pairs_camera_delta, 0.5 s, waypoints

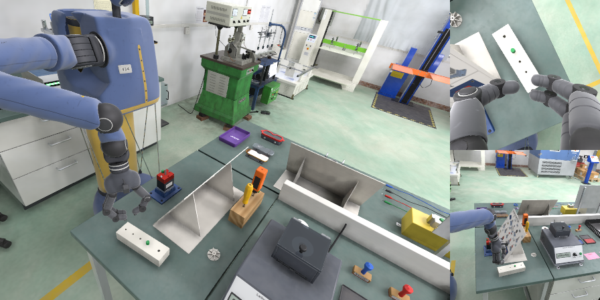R -338 232 834, 4 94 35, -89 20 -42, 18, tips 0 -21 158, 15 20 160, -15 19 160. Base. Camera 826, 15 -81 -57

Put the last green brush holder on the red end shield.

position x=+65 y=+72 z=-16 rotation rx=+12.5 ry=-3.5 rz=+9.2 grip=+1 thumb thumb_x=+0 thumb_y=+0 thumb_z=+0 index index_x=+0 index_y=+0 index_z=+0 middle middle_x=+0 middle_y=+0 middle_z=+0 | base forward=+0 left=+0 turn_left=-0.1
